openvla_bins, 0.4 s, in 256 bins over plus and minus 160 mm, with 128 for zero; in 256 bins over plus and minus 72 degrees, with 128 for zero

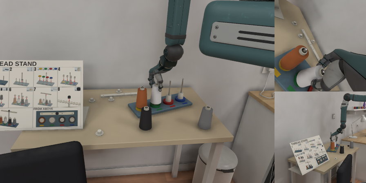R 96 -23 968, 9 86 51, -50 -40 77, 38, tips 14 20 124, 23 72 125, 7 73 125. Base. Camera 1309, 3 -90 -44

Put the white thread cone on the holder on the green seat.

128 132 130 128 128 128 60 129 127 128 128 128 128 128 128 128 128 128 128
